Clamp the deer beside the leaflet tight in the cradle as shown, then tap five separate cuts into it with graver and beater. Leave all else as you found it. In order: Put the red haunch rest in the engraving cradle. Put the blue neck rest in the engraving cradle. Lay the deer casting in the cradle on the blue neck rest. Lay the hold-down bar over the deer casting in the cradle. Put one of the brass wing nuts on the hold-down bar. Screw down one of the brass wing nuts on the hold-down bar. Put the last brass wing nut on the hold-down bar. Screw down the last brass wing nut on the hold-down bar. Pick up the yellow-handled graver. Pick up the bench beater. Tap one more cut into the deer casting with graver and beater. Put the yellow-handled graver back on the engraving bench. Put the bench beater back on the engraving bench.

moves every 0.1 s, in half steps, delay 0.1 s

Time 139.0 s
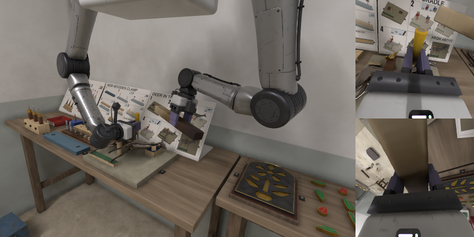C518 R501556430486599494563513576053e564521374 L461572447553503584584500446013e395513448

R443432542512432477500
R453450525508452479500
R466468513503472486500
R482486502501488492500e488488535
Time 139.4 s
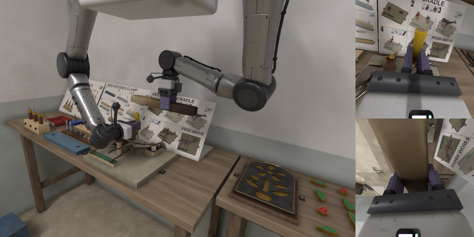C518 R492546436502600498533501594053e557517393 L461572447553503584584500447013e395513448

R490494501e503488526
R498496502e510488519
R498496500e508490515
R500498500500498500500
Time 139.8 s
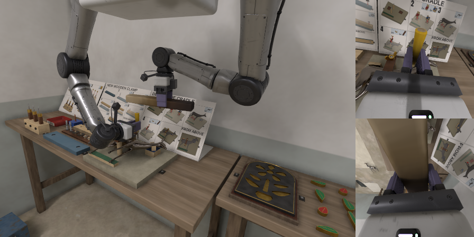C518 R490545436504600498530500595053e558515398 L461572447554503584584500446013e395513448

hold
hold
hold
R498496502502502502500 L500516502
